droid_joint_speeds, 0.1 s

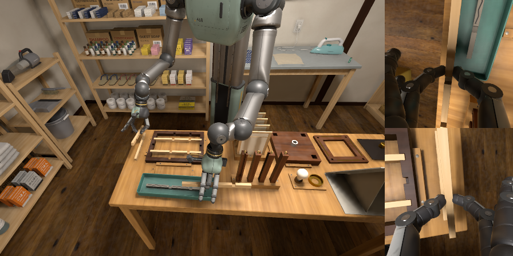R joints 5 14 -15 95 -31 -68 105, 562 -176 85, 42 6 -91, 51 -84 18, 5, tips 0 -12 144, 23 85 143, 0 11 146, -23 81 144. L joints 22 13 7 75 -56 -75 79, 629 316 119, 30 0 -96, -80 -54 -25, 6, tips 0 13 144, 23 -77 145, 0 -11 147, -23 -79 145. Torso joints 921. Base. Camera 961 526 794, -57 -46 -69, -60 80 -4

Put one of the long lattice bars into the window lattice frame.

[0.00, 0.00, 0.00, 0.00, 0.00, 0.00, 0.00, 1.00, 0.000, 0.000, 0.000, 0.000, 0.000, 0.000, 0.000, 0.000, 0.000, 0.000, 0.000, 0.000, -0.12, -0.08, -0.67, 0.31, 0.58, 0.14, 0.11, 1.00, 0.000, 0.000, 0.000, 0.000, 0.000, 0.000, 0.000, 0.000, 0.000, 0.000, 0.000, 0.000, 0.000, 0.000, 0.000, 0.00]
